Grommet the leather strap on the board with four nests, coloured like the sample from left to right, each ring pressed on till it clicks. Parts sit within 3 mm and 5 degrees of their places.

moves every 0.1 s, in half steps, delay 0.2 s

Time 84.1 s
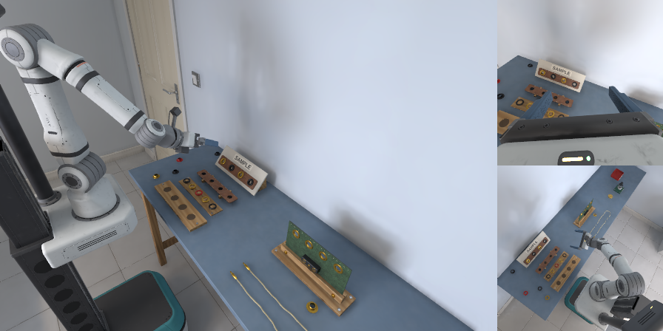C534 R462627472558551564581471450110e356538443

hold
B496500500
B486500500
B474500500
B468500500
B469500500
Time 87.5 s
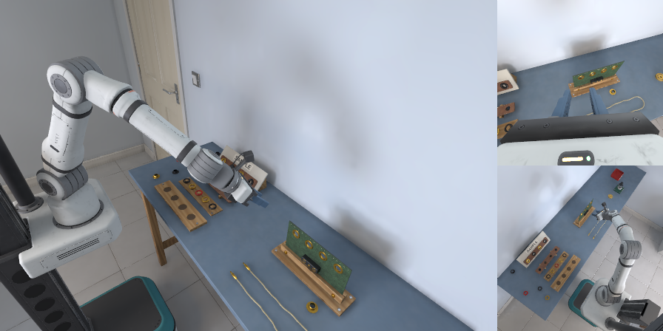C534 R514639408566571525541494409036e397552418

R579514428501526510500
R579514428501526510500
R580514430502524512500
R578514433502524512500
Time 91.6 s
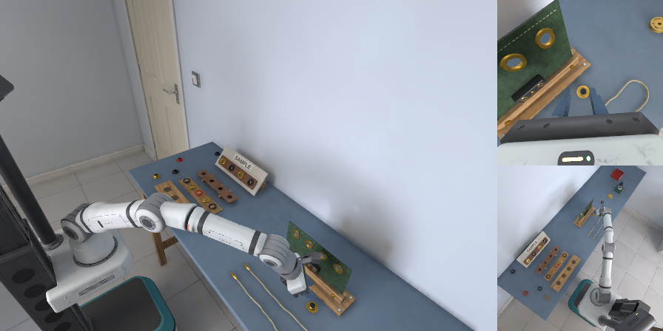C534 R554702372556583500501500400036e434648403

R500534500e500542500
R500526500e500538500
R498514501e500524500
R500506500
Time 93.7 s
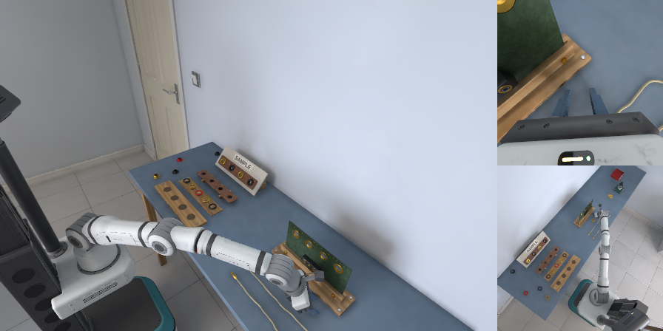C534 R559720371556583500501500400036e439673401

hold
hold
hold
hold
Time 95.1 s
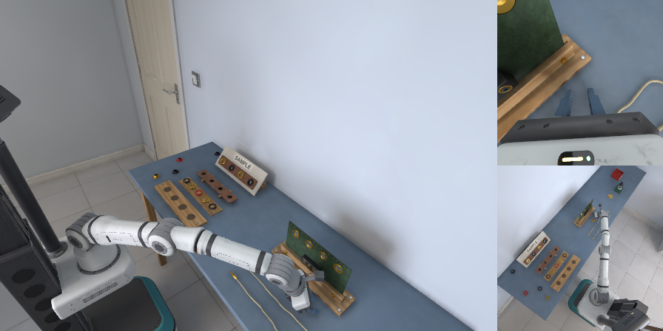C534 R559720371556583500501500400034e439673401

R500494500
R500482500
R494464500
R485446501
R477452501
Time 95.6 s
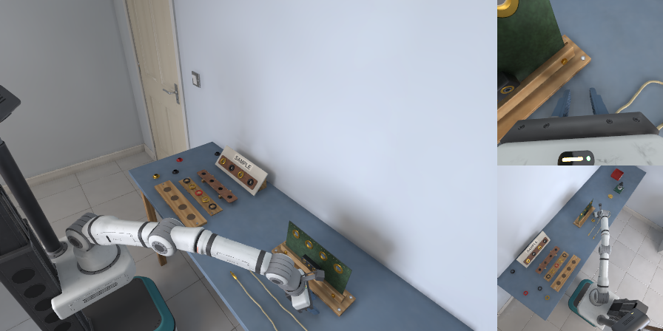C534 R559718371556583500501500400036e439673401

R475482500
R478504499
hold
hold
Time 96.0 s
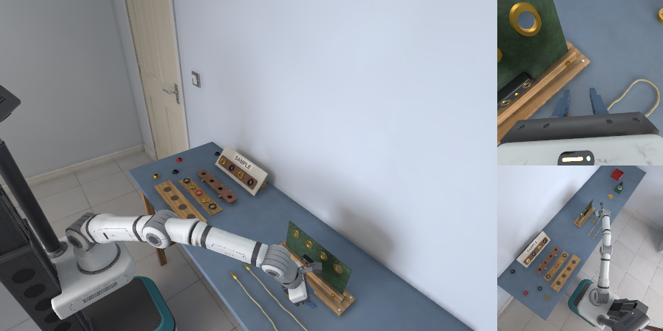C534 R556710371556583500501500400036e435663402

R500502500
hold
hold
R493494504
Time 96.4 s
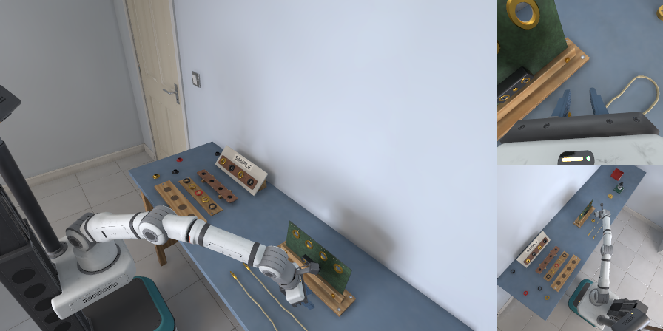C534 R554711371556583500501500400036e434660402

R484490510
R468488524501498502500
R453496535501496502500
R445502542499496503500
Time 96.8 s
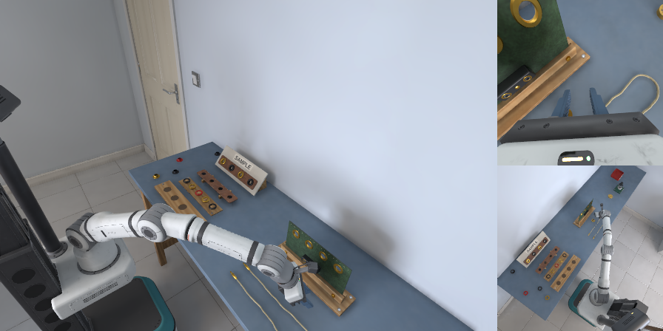C534 R553710372556583500501500400036e432657403

R444506540499496503500
R460508531
R474506517
R488502508
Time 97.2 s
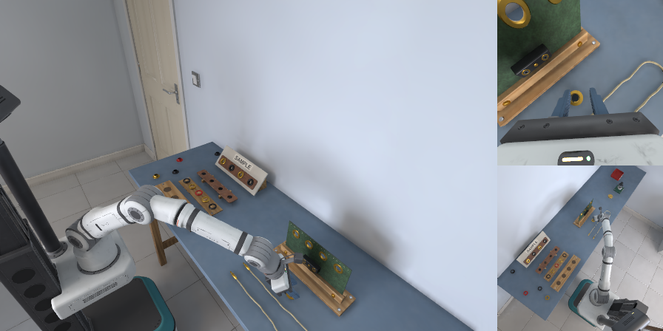C534 R544710379555584501503500400036e424642408

hold
hold
hold
hold
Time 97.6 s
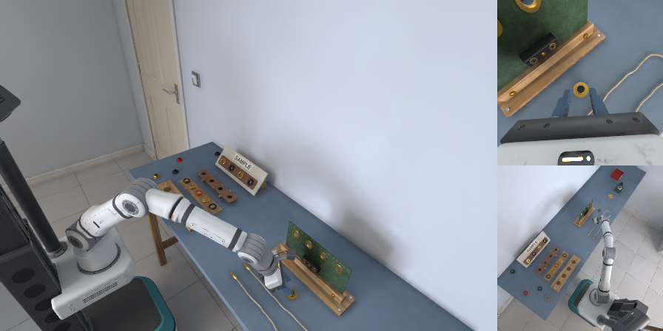C534 R539711382555584502504500400036e421638409

R508508499
R519518500
R525530500
R523532500
R515530499
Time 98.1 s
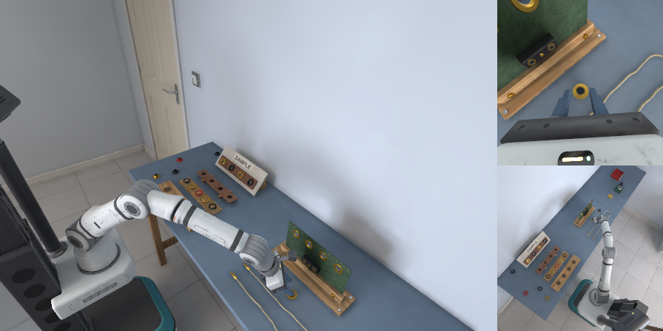C534 R541713382554584502504500400036e423641409

R506524500
R500514500
R500506500
hold
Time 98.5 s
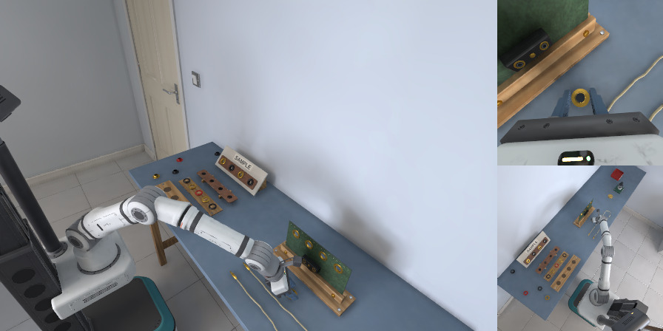C534 R544719382554584502504500400036e426645408

R500500500500500500464
hold
hold
hold
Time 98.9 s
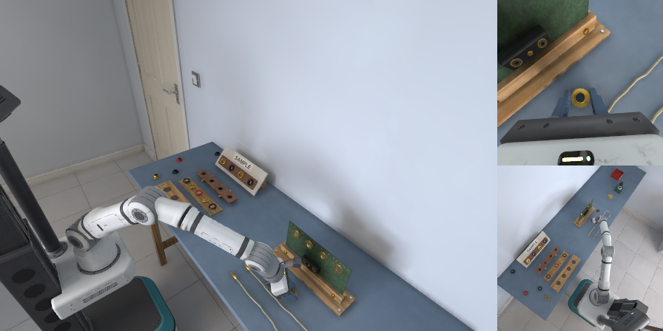C534 R544720382554584502504500400036e426645408

hold
hold
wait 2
R500486500500498500500
R497470503500494500500
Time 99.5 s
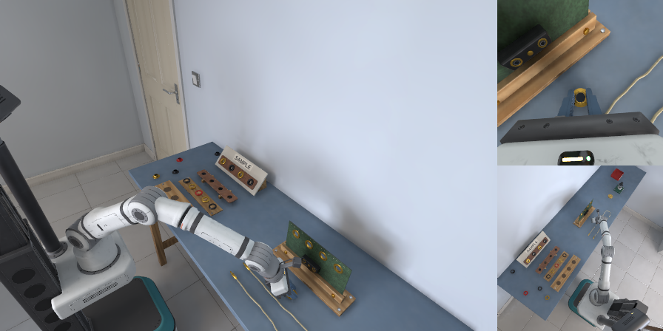C534 R544720382554584502504500400021e426645408

R484452514500490500500
R468446530500486500500
R450460547500482500500
R438484559500478500500
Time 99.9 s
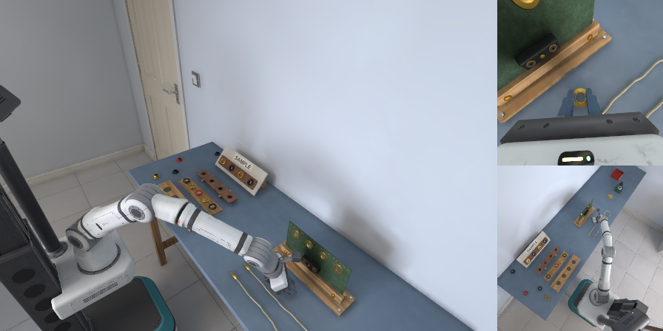C534 R542713384554584505509500400021e425643408

R429500569500478500500
R420500576501478502500
R417500577501480502500
R415500578501480502500
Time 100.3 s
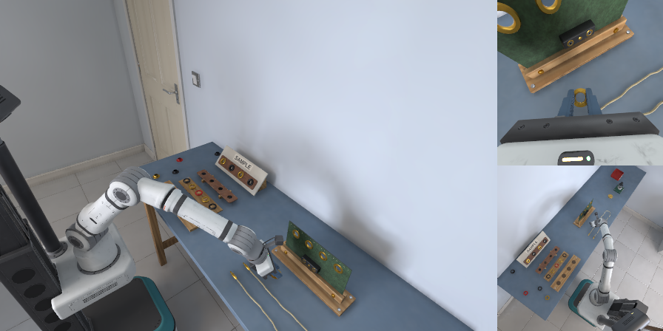C534 R529710397554584512524499403021e414631413

R415500578501480502500
R417500577501480502500
R417500577500480500500
R417500579500478500500
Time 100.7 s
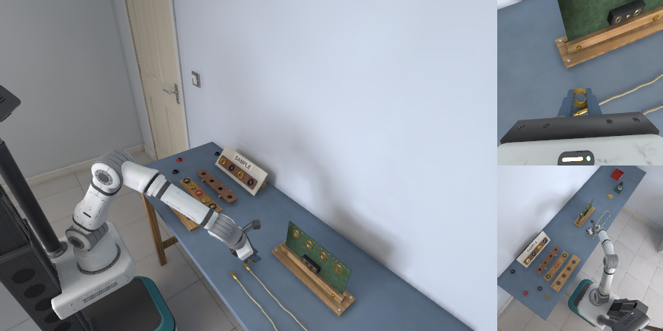C534 R511709413551584520537500407021e401619420

R415498578501480502500
R417500577501480502500
R417500577501480502500
R417500577501480502500
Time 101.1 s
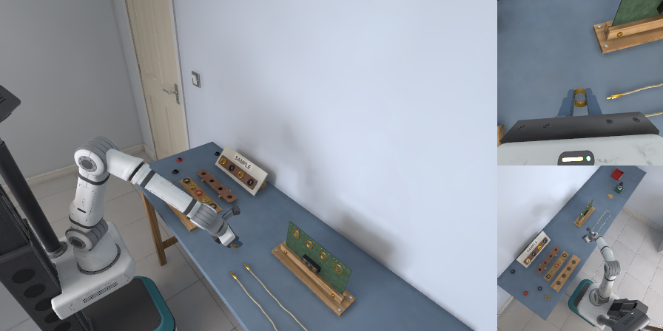C534 R493709429547584527550499414021e388612426

R415500578503480501500
R415500578502478499500
R415500578500478500500
R417500577500480500500
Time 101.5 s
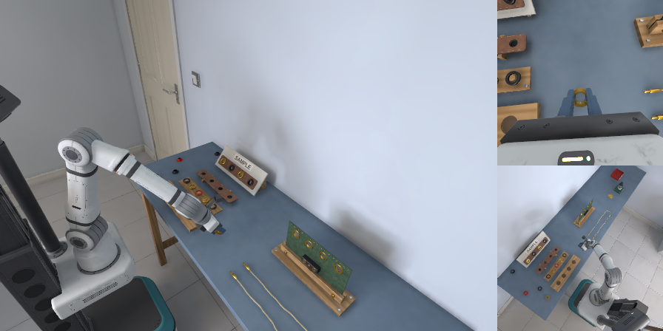C534 R477709443543584533561500421021e376607431

R417498577501480502500
R417498577501480502500
R415500578501480502500
R415500578500480500500
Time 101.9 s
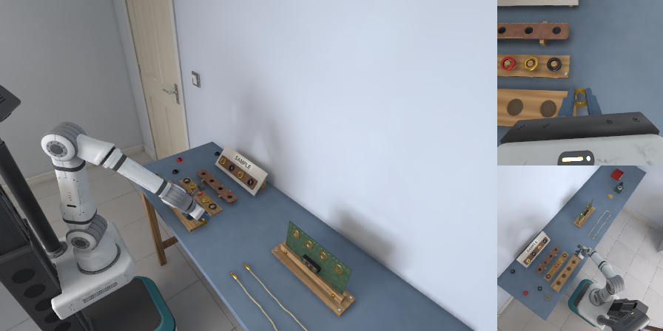C534 R457709461537584540573500432021e362604434

R415498578500480500500
R415498578501480502500
R415500578503478501500
R417500577503478501500
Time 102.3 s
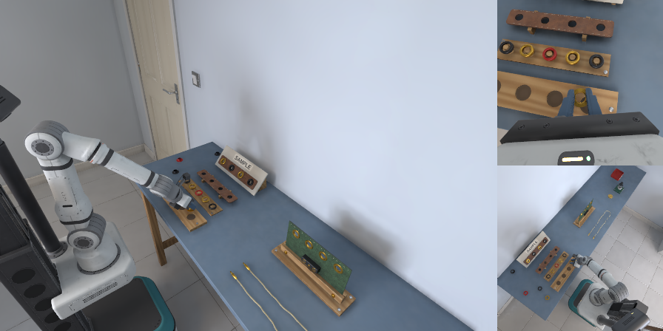C534 R439709478532584544582499443021e350604434

R415498578501480502500
R415498580501480502500
R415498580502480499500
R417500577502480499500
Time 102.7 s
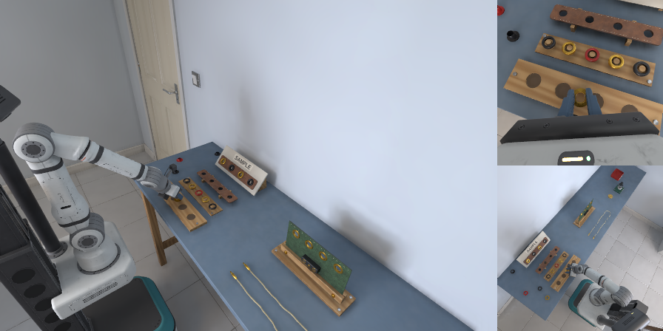C534 R421710494524584548589500455021e343604430

R427502565501482502500
R444508551501484502500
R464514536501490502500
R476516523
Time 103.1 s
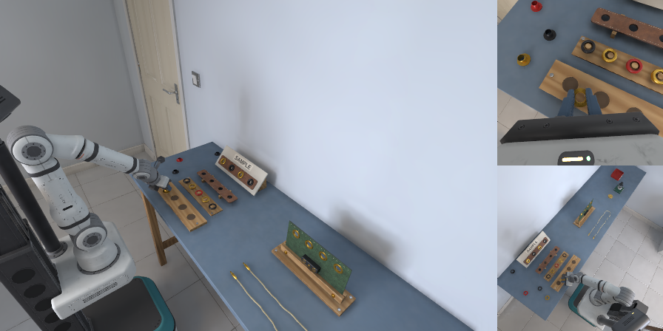C534 R405710508518584551595500468021e341604426

R489510512500498500500
hold
hold
hold
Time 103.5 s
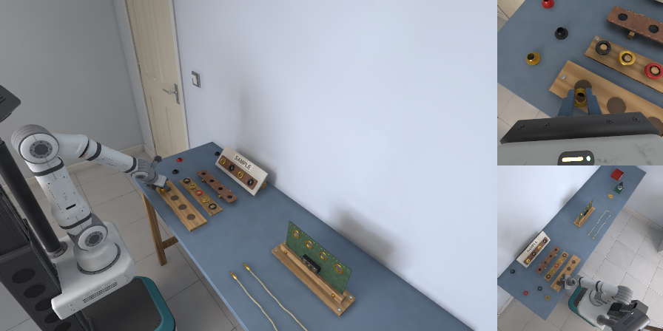C534 R401713512516584552596500471021e344604428

R504500507499500503500
R510502516495500504500
R513504521493500504500
R513504519491500505500
R508508512
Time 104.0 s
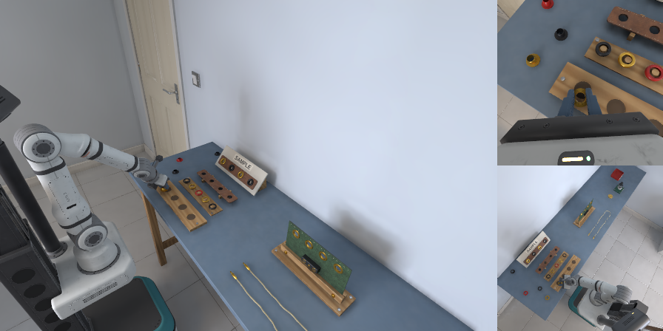C534 R402713513515585550596501471021e346604430

R504512507
hold
hold
hold
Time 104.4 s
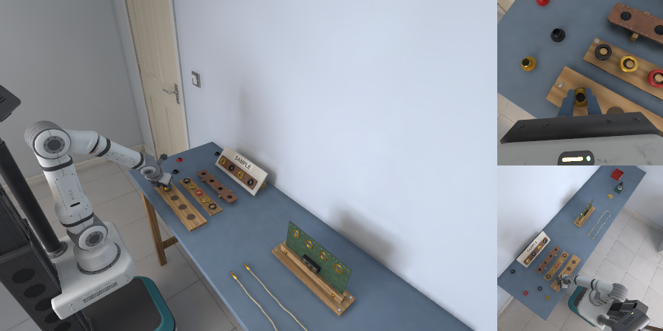C534 R404715516513587547596502471021e350604435

R500504500
R501506502
R503506503
R503504503
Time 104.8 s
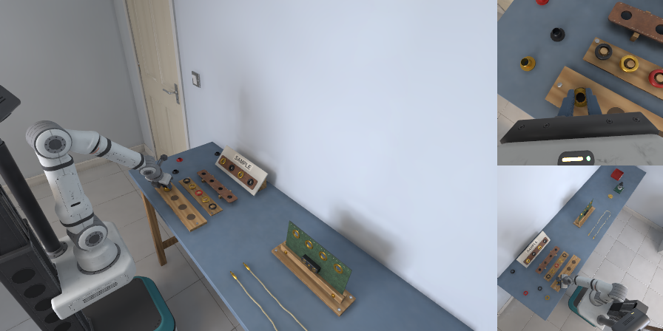C534 R404716516513587547596502471021e350604435

R503508501
R501512502
R501524502
R501532502
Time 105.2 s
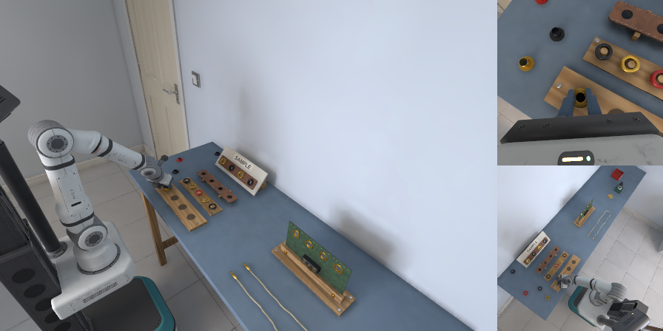C534 R404716517512587547596502471021e351604436

R503532501
hold
hold
R503516501
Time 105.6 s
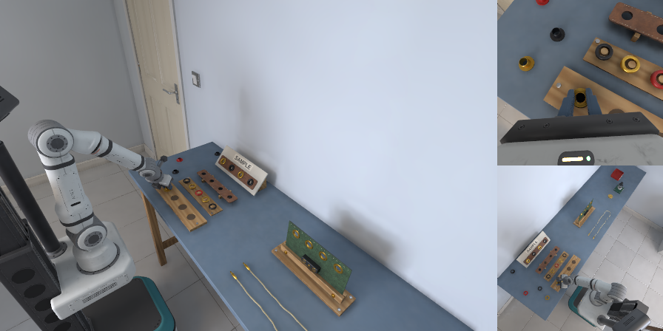C534 R404717517513586549596501472021e352603437

R503504501495502504515
R503502501
hold
hold
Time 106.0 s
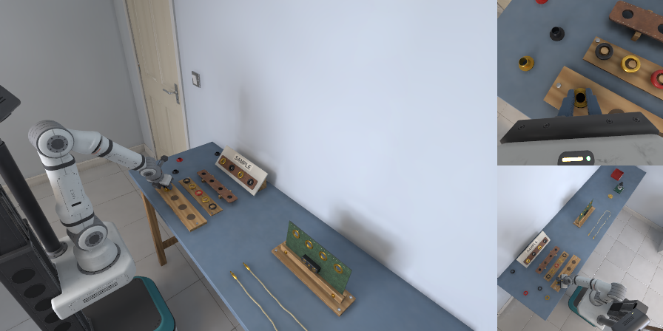C534 R404717517512587547596502471021e351604436

R502502499500500500500
hold
R500500500
R500490500
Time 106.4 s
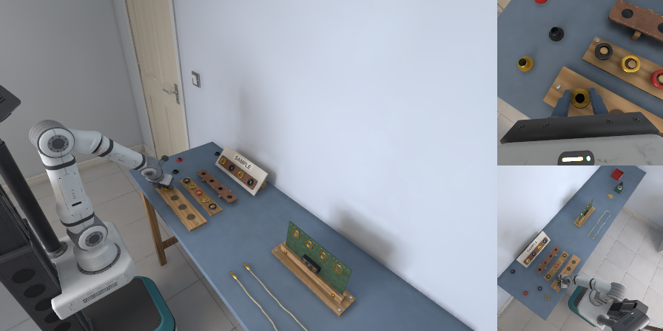C534 R404717517512587547596502471036e351604436

R499480504
R497466522499496498500
R496460544499494498500
R497470571500490500500
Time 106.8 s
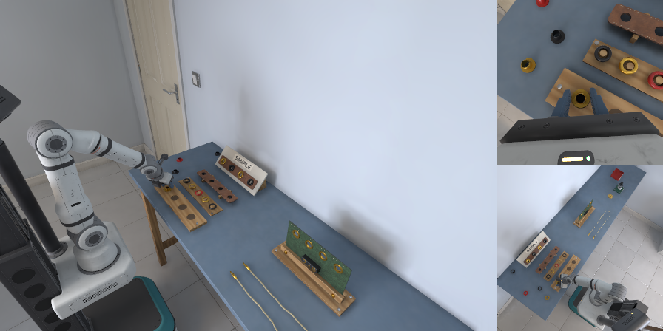C534 R404714517512587547596502471036e351604435

R495488590500486500500
R495500601499484498500
R493502597501484497500
R493504589502488499500
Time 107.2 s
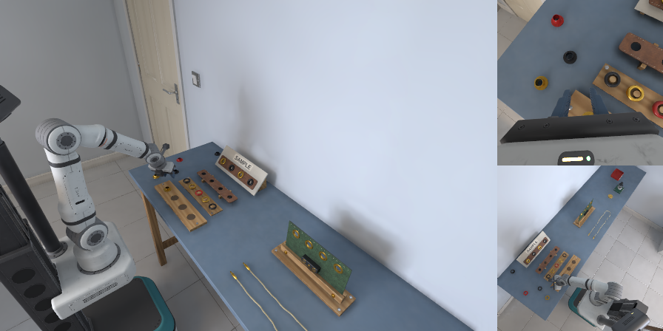C534 R404709533509588547598501479036e354604440

R495506578
R496506556500496500500
R497504535
R499500515502498499500
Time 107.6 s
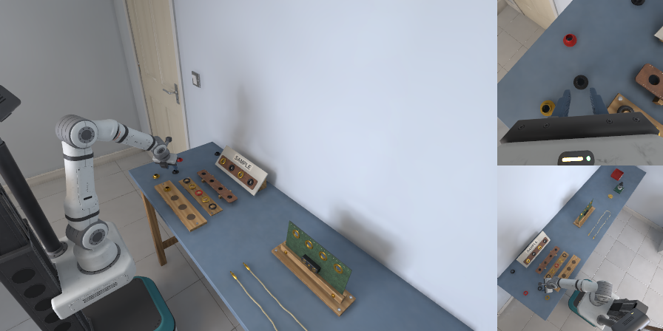C534 R402710551506588548599500486036e361606454

R499500504
hold
hold
R504508507
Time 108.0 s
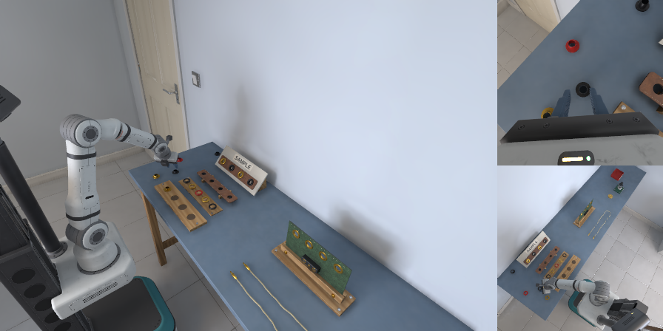C534 R402711554506587548599500488036e362607457

R509518514
R511530520
R508534518
R506532513
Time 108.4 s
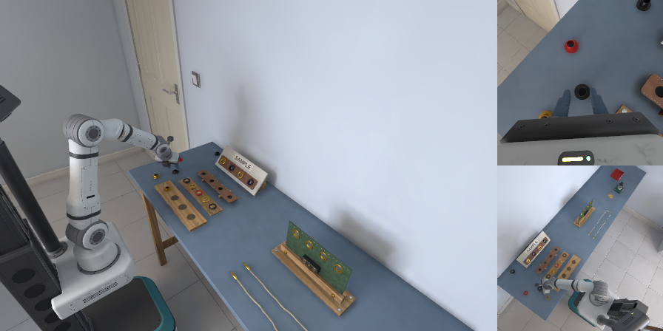C534 R403713556506587548599500488036e363608459

R504526505
R501514502
hold
R500500500
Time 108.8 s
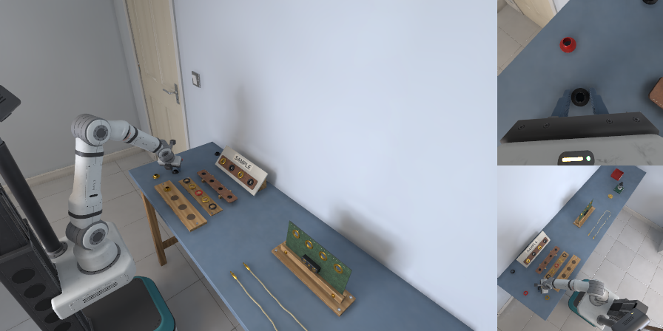C534 R404719558506587548599500487036e366610465

R499500498500500500464
R500500500
R500498500
hold
hold
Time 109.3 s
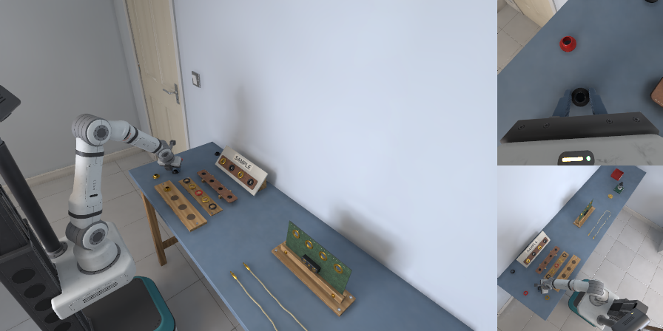C534 R404720558506587548599500487029e366610465

R500500500
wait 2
R500486500
R501470497500502500500
R502452480500504500500
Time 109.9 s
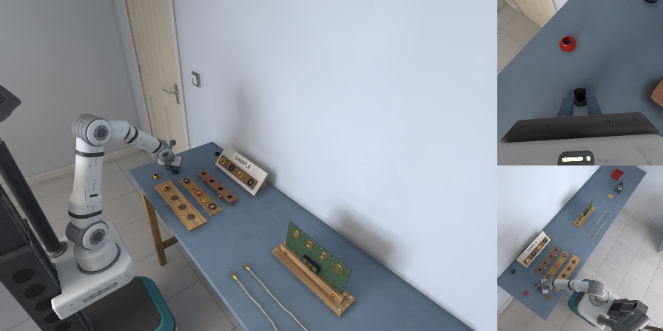C534 R404720558506587548599500488022e366610465

R505444458500506500500
R508458430500512500500
R512484407500518500500
R514500392498520501500
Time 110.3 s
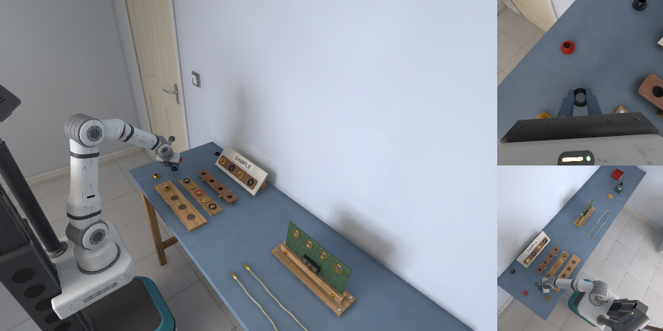C534 R405711554507587548599500485022e363608458

R514500387498520501500
R513500385498520501500
R513502385499518498500
R515502385499518498500
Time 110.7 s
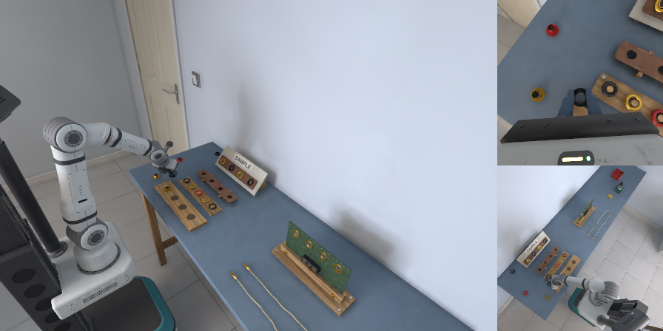C534 R407709533513587547596501472022e356604443

R514502387498518501500
R514508400498518501500
R512514418498516501500
R508520442497510499500
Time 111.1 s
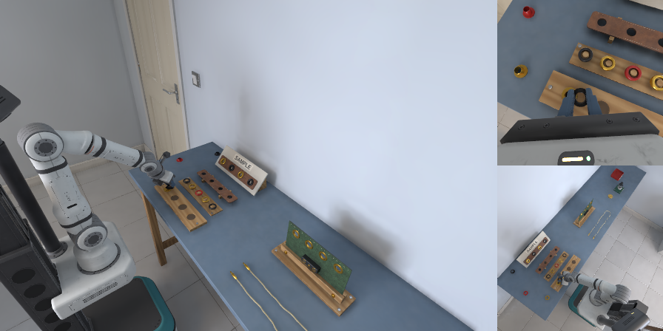C534 R410709509519587545592500460022e345604429

R505520465497506499500
R503514484
hold
hold
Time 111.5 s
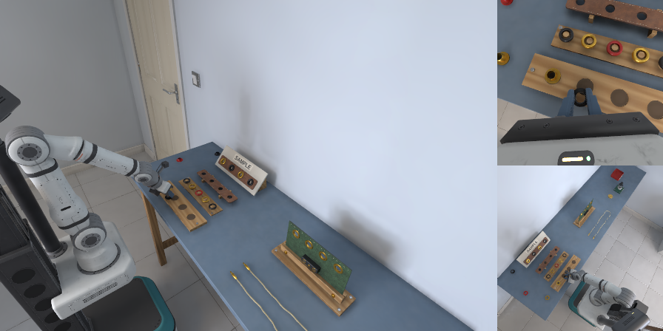C534 R412712497523587543588500453022e340604426

hold
R507500508499500503500
R516502516498500505500
R522504522494500506500
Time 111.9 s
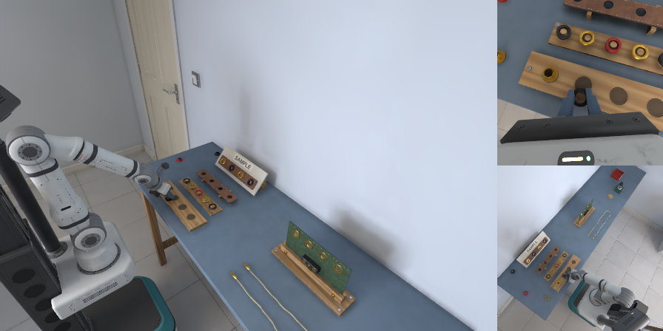C534 R412713496523588542588500452022e340604426

R522504520492500507500
R515508514
R507512508
R501508504
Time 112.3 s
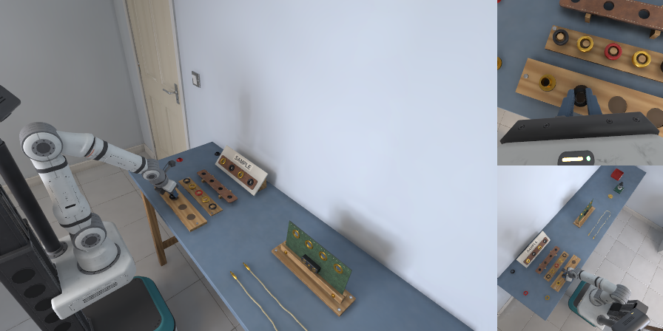C534 R416714500519590538588502452022e346604431

R501502502
hold
hold
R500502500
R500506500
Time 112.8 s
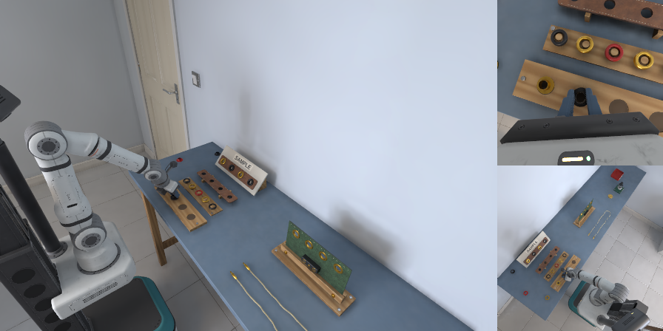C534 R417715501519590538588502452022e349604433

hold
R503504501
R503508501
R503514501
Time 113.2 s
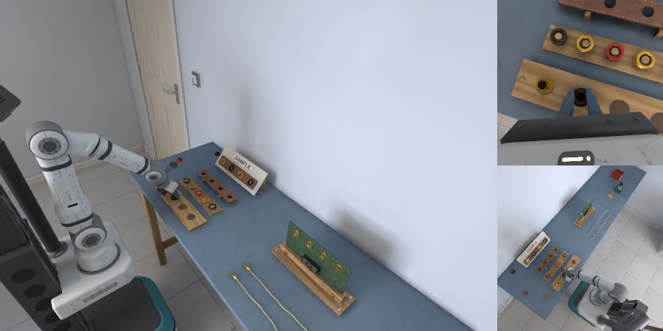C534 R417716501519590538588502452022e349604434

R500522500
R500532500
hold
R500530500
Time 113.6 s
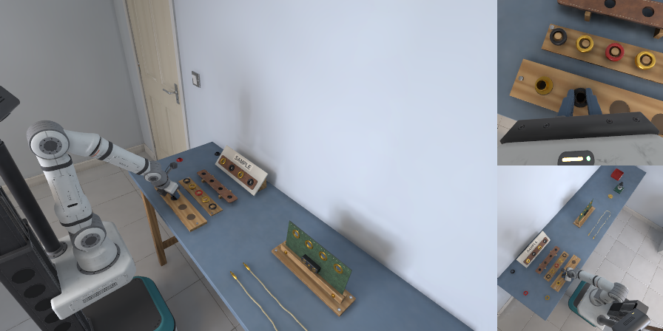C534 R417717501520590539588501452022e350603434

hold
hold
R501516502
R501504502498500505514
R500502500
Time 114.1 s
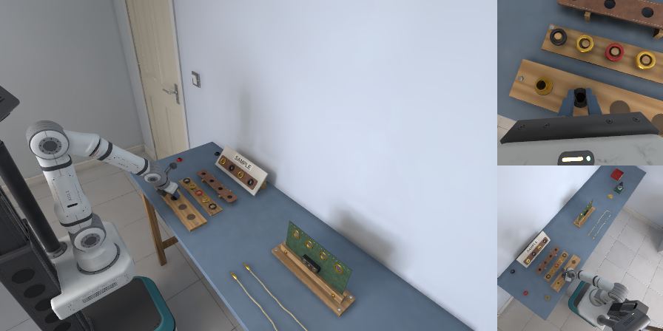C534 R417717501520590540588501452022e350603434

hold
R500502500
R502500499
R500492500
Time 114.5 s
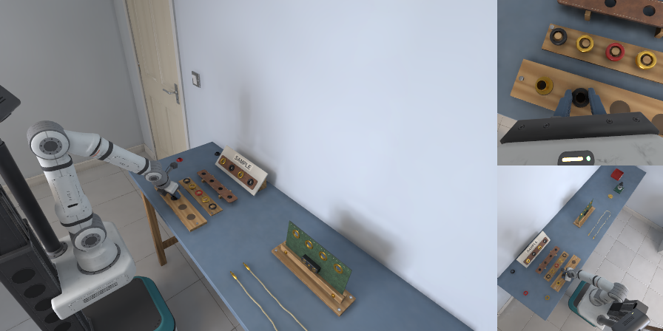C534 R417717501519590539588502452035e350604434

R497478503500498500500
R485464518499494498500
R471460533500490500500
R457474547502480499500
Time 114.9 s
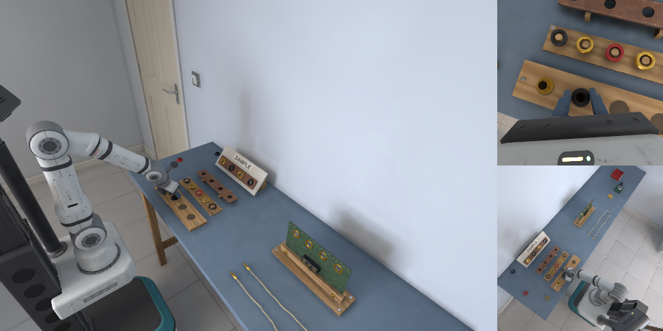C534 R417716501518590539588503452036e349604433

R447490556504472499500
R437498568504470499500
R431500577502472499500
R427500578502472499500
